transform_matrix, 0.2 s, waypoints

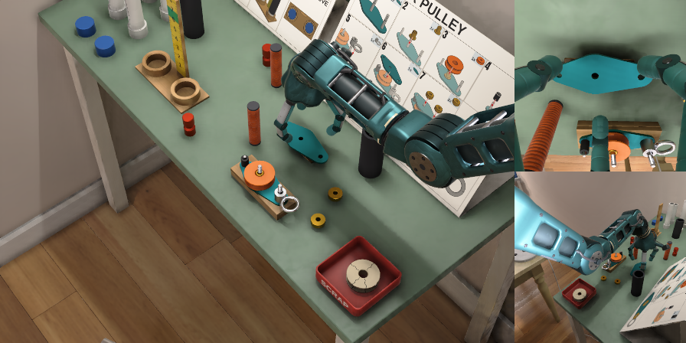R 610 -62 65, 0 0 -100, -82 57 0, 78, tips 0 -48 152, 41 24 153, -41 24 153. Base. Camera -105 724 1316, 45 -41 -80, -70 -71 -3
matrix: -0.569 -0.822 0.000 0.610 -0.822 0.569 -0.005 -0.062 0.004 -0.003 -1.000 0.065; gripper: 0.078; thumb: 0.000 -0.048 0.152; index: 0.041 0.024 0.153; middle: -0.041 0.024 0.153
base: 0.000 0.000 0.000

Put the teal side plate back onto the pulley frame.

matrix: -0.569 -0.822 0.000 0.611 -0.822 0.569 -0.005 -0.061 0.004 -0.003 -1.000 0.053; gripper: 0.079; thumb: 0.000 -0.048 0.153
